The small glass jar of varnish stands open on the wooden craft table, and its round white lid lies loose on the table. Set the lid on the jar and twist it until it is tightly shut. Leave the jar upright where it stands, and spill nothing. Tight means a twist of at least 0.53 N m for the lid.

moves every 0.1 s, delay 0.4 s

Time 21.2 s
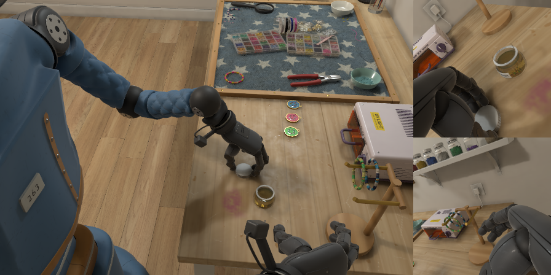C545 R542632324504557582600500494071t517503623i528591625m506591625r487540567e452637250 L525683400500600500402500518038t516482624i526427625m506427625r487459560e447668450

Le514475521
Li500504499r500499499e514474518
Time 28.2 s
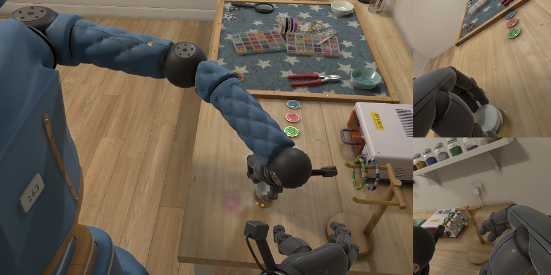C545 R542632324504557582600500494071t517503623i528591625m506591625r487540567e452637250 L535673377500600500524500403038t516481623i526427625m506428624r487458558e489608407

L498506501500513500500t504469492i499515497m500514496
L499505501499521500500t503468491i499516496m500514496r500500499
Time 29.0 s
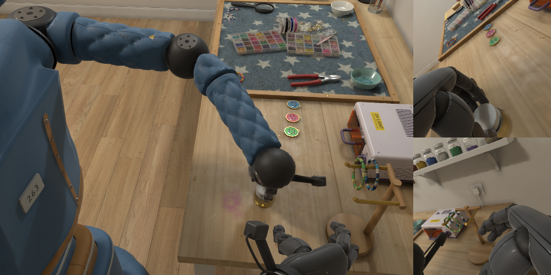C545 R542632324504557582600500494071t517503623i528591625m506591625r487540567e452637250 L536673377501600500491500400035t517480623i526428624m506428623r487458558e491605414

L498505502500546500500e496493535
L498505502500546500500e494494535
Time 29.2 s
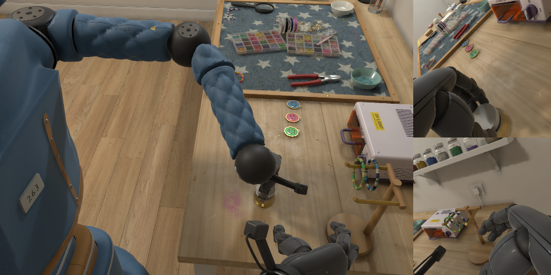C545 R542632324504557582600500494071t517503623i528591625m506591625r487540567e452637250 L535673377501600500460500409035t517479623i526428624m506428623r486457557e491602421

L498505502500546501500e492495535
L498505502500546501500e491497533
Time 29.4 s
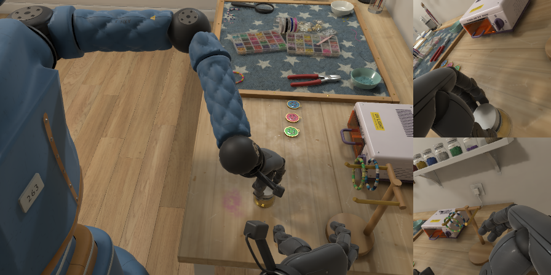C545 R542632324504557582600500494071t517503623i528591625m506591625r487540567e452637250 L536673377501600500431500427035t517480623i526428624m506428623r486457557e491598428

L498505502500546500500e491498529
L498505502500544500500
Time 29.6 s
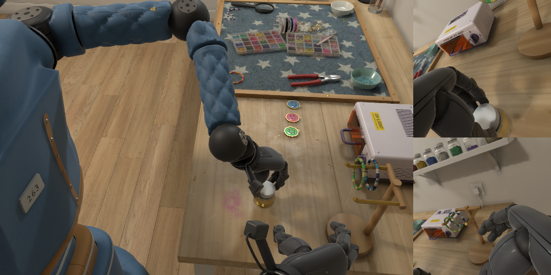C545 R542632324504557582600500494071t517503623i528591625m506591625r487540567e452637250 L536674377501600500411500454035t517480623i526428624m506429623r486457557e490596436

L497505502500538500500
L497505502500533501500e498489501
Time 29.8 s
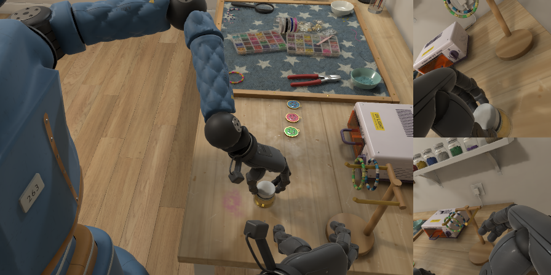C545 R542632324504557582600500494071t517503623i528591625m506591625r487540567e452637250 L536674377500600500401500487035t517479623i526428624m506429623r486457557e489594444

L497505502501530501500e500484494
L498505502500525500500e501490493
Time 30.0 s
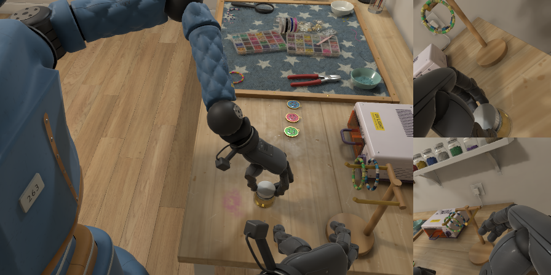C545 R542632324504557582600500494071t517503623i528591625m506591625r487540567e452637250 L536674377500600500402500521035t517480623i526428624m506429623r486457557e487593450

L498505502500521500500e501502498
L498505502500519500500e501518505
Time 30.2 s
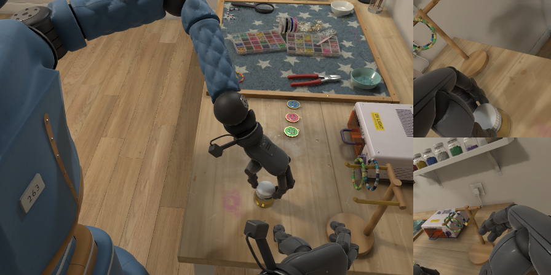C545 R542632324504557582600500494071t517503623i528591625m506591625r487540567e452637250 L536674377500600500412500548035t517479623i526428624m506428623r486457557e485592454

L498505501500519500500e501531509
L498504501500520500500e499537511
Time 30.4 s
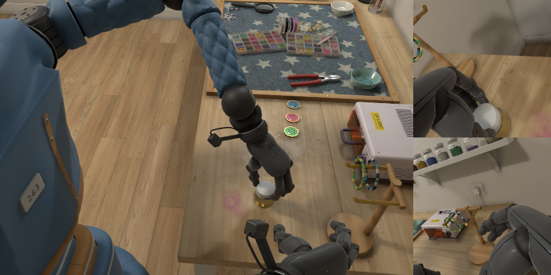C545 R542632324504557582600500494071t517503623i528591625m506591625r487540567e452637250 L536674377500600500425500566035t517479623i526428624m506428623r486457557e485587453

L498504502500521501500e499538507
L498504502500521501500t503467490i499518496m500516496r500500499
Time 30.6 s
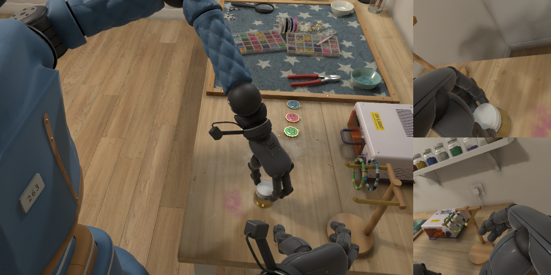C545 R542632324504557582600500494071t517503623i528591625m506591625r487540567e452637250 L536674377500600500436500577035t517479623i526428624m506428623r486457557e485586453

L497504501500514500500
hold
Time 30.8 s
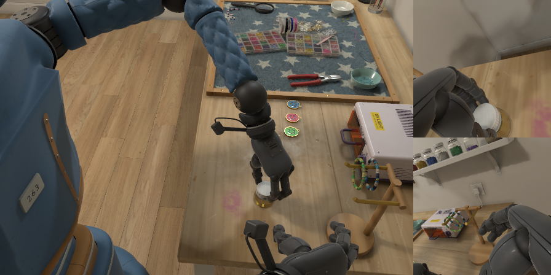C545 R542632324504557582600500494071t517503623i528591625m506591625r487540567e452637250 L536674377500600500448500585035t517479623i526428624m506428623r486457557e484592455

hold
hold
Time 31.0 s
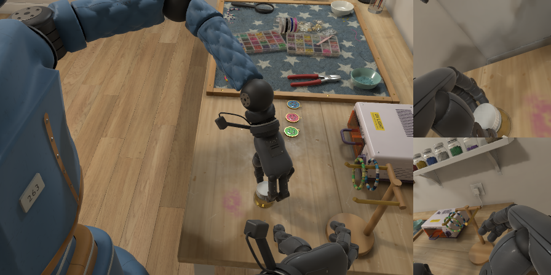C545 R542632324504557582600500494071t517503623i528591625m506591625r487540567e452637250 L536674377500600500461500592035t517479623i526428624m506428623r486457557e484599457

hold
hold
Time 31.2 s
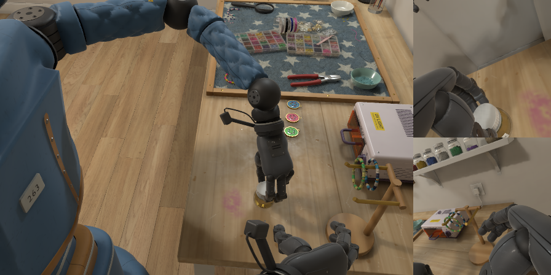C545 R542632324504557582600500494071t517503623i528591625m506591625r487540567e452637250 L536674377500600500472500596035t517479623i526428625m506428624r486457556e484602457

R499503507 L498503502t503472492i499515496m500514495
R499507514 L498501502t501488498i499506499m500506499
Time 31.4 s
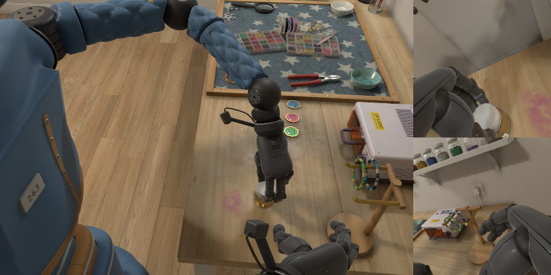C545 R542632324504557582600500494071t517503623i528591625m506591625r487540567e452637250 L536674377500600500473501596035t516479623i526428625m506428624r486457556e484602457

R500511521501499500500 L498500502t500501500i500499500m500500501
R500514525501498500500 L498500501t500501500m500499500
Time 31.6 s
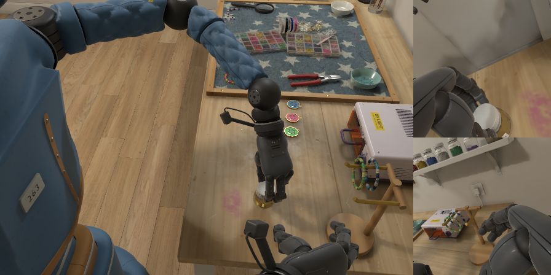C545 R542632324504557582600500494071t517503623i528591625m506591625r487540567e452637250 L536674377500600500473501596035t516479623i526428625m506428624r486457556e484602457

R500517529502496500500 L498499501500499501500t500501500i500499500m500499499
R500520530504494500500 L498499501500497500500t500502500i500498500m500498499
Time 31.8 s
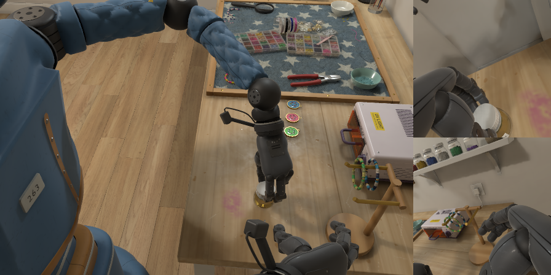C545 R542633325505557582600500494071t517503623i528591625m506591625r487540567e453637250 L536674377500600500473500596035t516479623i526428625m506428624r486457556e484602457

R500524528504494500500 L497499500500490500500t500504500i500496500m500496500r500500501
R499526525504494500500 L497498498500482500500t501506500i501493500m500493500r500501505
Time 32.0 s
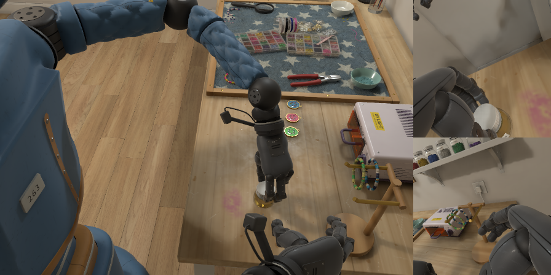C545 R542635329504557582600500495071t517503623i528591625m506591625r487540567e453639253 L536673377500600500473500596037t516480623i526427625m506427625r486457556e484602457

R498523518503495500500 L498498498501478500500t501504500i500496500m500495500r500503506
R498520512503497500500 L498498498501477500500m500498500r500502507
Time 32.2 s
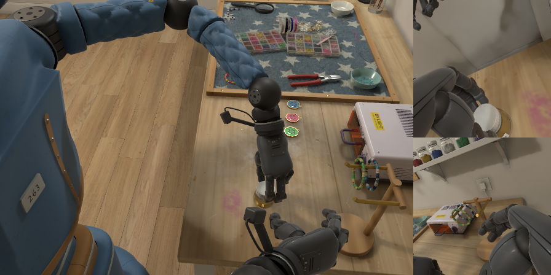C545 R542639335501556583600500498071t517503623i528591625m506591625r487540567e455641256 L536673377500600500472500596039t516482623i526426625m506426625r486457556e484602457

R498517509502497500500 L498498499500477500500r500501505e501491496
R498518508502497500500 L499499499499476500500r500500504e500508501
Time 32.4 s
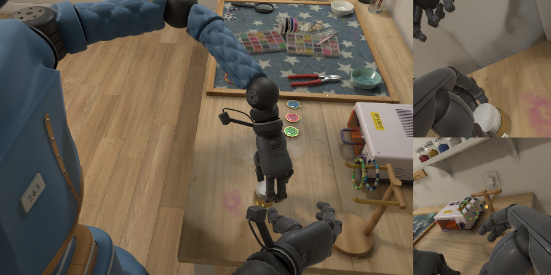C545 R542645342497553585600501503071t517503623i528591625m506591625r487540567e456644261 L535674377500600500466500594043t516483623i526424625m506424624r486457556e484601458

R498522509503496500500 L500500500500471500500e500523503
R498527509503495500500 L500499499500467500500
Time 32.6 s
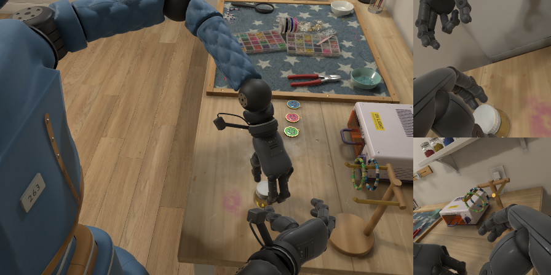C545 R542650346494551586600501507071t517503623i528591625m506591625r487540567e456647264 L535674377500600501451499587051t517487623i527420625m506420625r487459560e484596457

R498527508503495500500 L501498500500463499500t500499500
R497525508504495500500 L501497499500459499500
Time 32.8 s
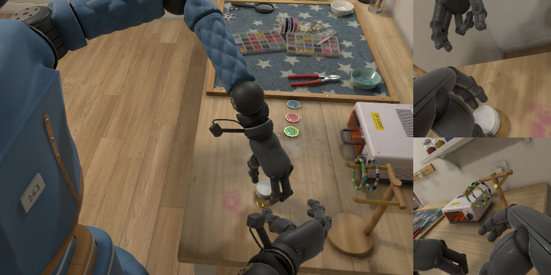C545 R542654348492549587600501509071t517503623i528591625m506591625r487540567e455649266 L535673377500600501437499578051t517487623i527420625m506420625r487460564e484592456

R497523508503495500500 L500499499500457500500
R498519506502496500500 L500499500500457500500
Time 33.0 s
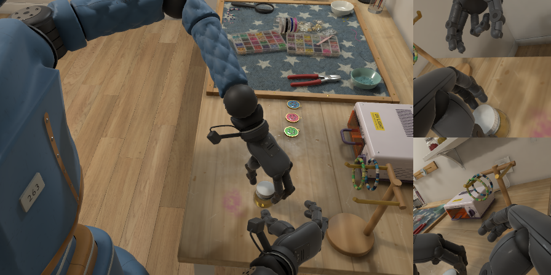C545 R541659350489548587599500512071t517503623i528591625m506591625r487540567e455650269 L535673377499600501423499563051t517487623i527420625m506420625r487460566e484597458

R498514504 L500499501500463499500e509505471
R497511504 L499499500500472500500
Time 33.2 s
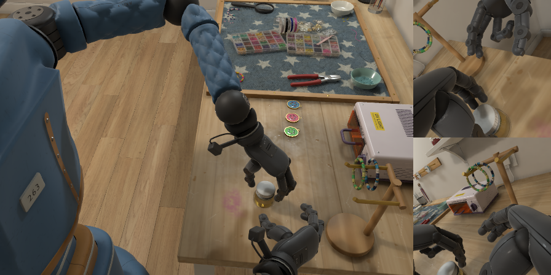C545 R541665352485546588599500516071t517503623i528591625m506591625r487540567e454653272 L535673377499600500408499540051t517487623i527420625m506420625r487460566e485600456

R498506503 L499499500500484500500
L499499500501494500500
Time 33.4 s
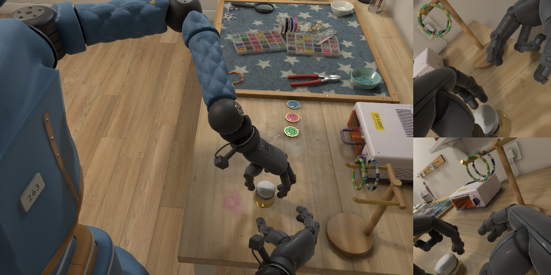C545 R541671354482543588598500520071t517503623i528591625m506591625r487540567e454655276 L536673377499600500400499509050t517486623i527420625m506420625r487460566e487602451

hold
L499498500500500500500
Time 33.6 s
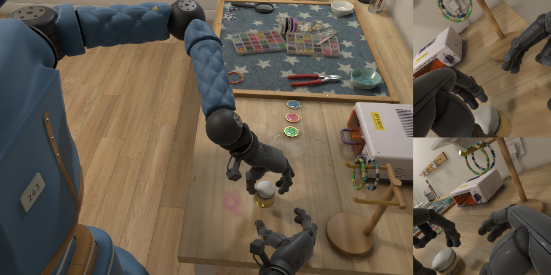C545 R540674355480542588598500522071t517503623i528591625m506591625r487540567e454656278 L536673377500600499402500480050t517486623i527420625m506420625r487460566e488603445

L499499501
hold
